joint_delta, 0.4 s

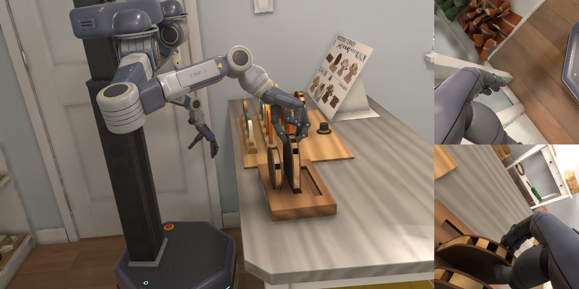R joints 78 77 -86 109 51 -67 18, 496 -359 920, 8 -29 -95, 98 19 3, 15, tips 15 30 124, 23 61 126, 7 61 125, -10 43 56, -22 42 51. L joints -5 -44 36 94 38 -50 -44, 92 359 563, -42 0 -91, -91 0 42, 96, tips 15 12 123, 21 -106 124, 4 -106 125, -13 -107 122, -28 -104 102. Torso joints 519. Base. Camera 470 -1275 1310, -17 90 -40, 99 13 -11

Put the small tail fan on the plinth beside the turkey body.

R520476485509472529495485t502519494i498489497m499490496r500499500l500500500 B500500500
